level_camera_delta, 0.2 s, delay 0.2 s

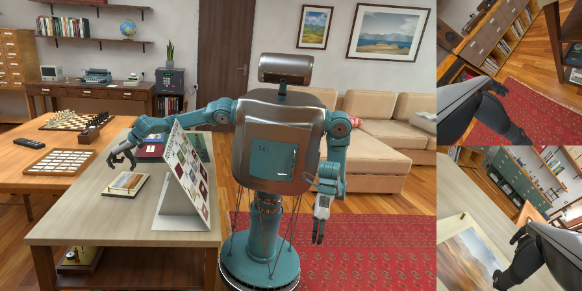R -382 535 1066, 0 100 6, -100 0 -3, 41, tips 16 7 120, 15 83 118, 6 43 74. L 398 629 841, 4 99 16, 26 -17 95, 96, tips 15 12 123, 21 -106 124, 4 -106 125. Base. Camera 1388, 2 36 93, 100 -6 0

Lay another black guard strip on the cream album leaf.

R511498600497493500484t500511486i501490490m500500500 L500500500 B500500500
